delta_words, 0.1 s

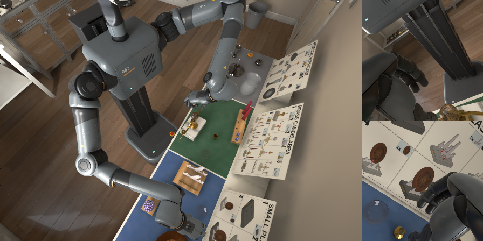R 50 870 -59, 0 100 1, 86 0 -52, 41, tips 17 18 124, 26 75 124, 6 76 124, -13 40 67. L 73 727 453, 0 100 1, 96 1 -28, 45, tips 17 -16 124, 26 -77 125, 6 -78 125, -13 -40 67. Base. Camera 996, 0 89 45, 100 0 0

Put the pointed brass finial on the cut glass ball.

R right 8 down 32 near 6 tipaway 0 open 1t500501500i500501500m500501500r500500500 L right 0 open 1t500500500i500500500m500500500r500500500 B500500500
